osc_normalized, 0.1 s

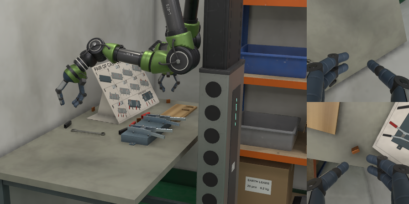R 333 -547 882, 12 -15 -98, 93 37 6, 33, tips 0 -26 146, 12 24 147, -12 25 146. L 411 294 1021, 25 6 -97, 60 77 20, 34, tips 0 26 146, 12 -25 147, -12 -25 147. Base. Camera -620 1828 1549, 39 -88 -28, -92 -40 0

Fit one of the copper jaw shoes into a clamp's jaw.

[0.001, -0.002, -0.012, 0.000, 0.000, 0.000, 0.48, 0.000, 0.000, 0.000, 0.000, 0.000, 0.000, 0.000, 0.000, 0.000, 0.000, 0.000, 0.000, 0.000, 0.000, 0.000, 0.46, 0.000, 0.000, 0.000, 0.000, 0.000, 0.000, 0.000, 0.000, 0.000, 0.000, 0.000, 0.000]
